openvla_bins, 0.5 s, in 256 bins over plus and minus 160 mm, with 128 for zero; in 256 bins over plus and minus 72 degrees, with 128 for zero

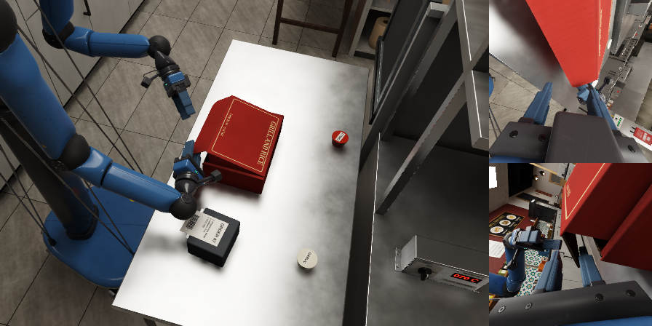R -159 -44 1215, 3 -72 70, 42 64 64, 30. L -181 -158 1251, 40 91 7, 35 -8 -93, 59. Base. Camera 1067, 6 -59 -81

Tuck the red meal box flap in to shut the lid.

129 127 128 129 128 129 82 128 128 128 128 128 128 161 128 128 128
